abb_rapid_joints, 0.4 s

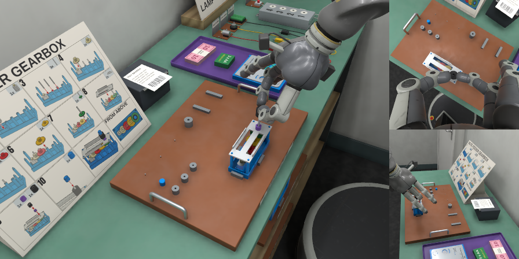R joints -80 0 -26 134 -30 21 119, 373 370 140, 39 31 -87, 65 -76 2, 11, tips 0 -19 158, 30 106 171, 0 15 161, -30 106 170. Torso joints 674. Camera 82 857 624, 51 -50 -70, -73 -68 -5
MoveAbsJ [-79.8,0.1,-25.8,134.2,-29.9,21.0,119.4], vmax, fine, tool0;
g_MoveTo 10.8;
Set_thumb [0.0,-19.0,158.0];
Set_index [30.3,106.3,170.6];
Set_middle [0.0,15.1,160.9];
Set_ring [-30.3,106.4,170.5];
Set_torso [673.8];

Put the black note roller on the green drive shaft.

MoveAbsJ [-79.6,1.1,-25.8,134.7,-29.9,19.5,120.3], vmax, fine, tool0;
g_MoveTo 0.0;
Set_thumb [0.0,-16.3,156.9];
Set_index [30.3,109.4,168.6];
Set_middle [0.0,11.3,159.4];
Set_ring [-30.3,109.2,168.1];
